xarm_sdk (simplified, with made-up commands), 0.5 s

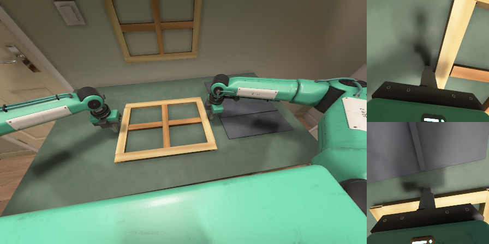R 532 -227 820, -1 0 -100, -100 1 1, 0. L 521 279 822, -1 -1 -100, 0 -100 1, 0. Base. Head -9 53. Camera 129 -11 1344, 60 -9 -80, -15 -99 0
right.set_servo_cartesian([532.0, -227.0, 819.7, 179.6, 0.0, -90.8])
right.set_gripper_position(0)
left.set_servo_cartesian([521.1, 279.0, 822.2, 179.6, 0.3, -0.2])
left.set_gripper_position(0)
base.move(0.0, 0.0, 0.0)
head.move(-8.5, 52.7)

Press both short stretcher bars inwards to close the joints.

right.set_servo_cartesian([532.0, -207.0, 815.1, 179.6, -0.1, -90.8])
right.set_gripper_position(4)
left.set_servo_cartesian([520.2, 259.7, 817.3, 179.7, 0.2, -0.1])
left.set_gripper_position(1)
